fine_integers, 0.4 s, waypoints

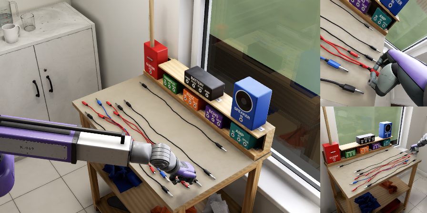R 735 -166 888, -6 2 -100, 98 19 -6, 0, tips 18 39 104, 19 57 103, 7 33 70, -8 29 64, -18 31 57. Base. Camera 362 -1156 2053, 22 76 -61, 96 -28 0
73469,-16572,88756,-19567,-23779,324,0,1834,3868,10410,1914,5718,10292,719,3294,7046,-794,2917,6396,-1762,3119,5678,0,0,0

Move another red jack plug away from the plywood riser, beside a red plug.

72600,-16790,84287,-19563,-23775,333,55,2134,6268,8310,2412,3761,8601,712,3290,7028,-813,2929,6281,-1703,3123,5724,5,7,-1
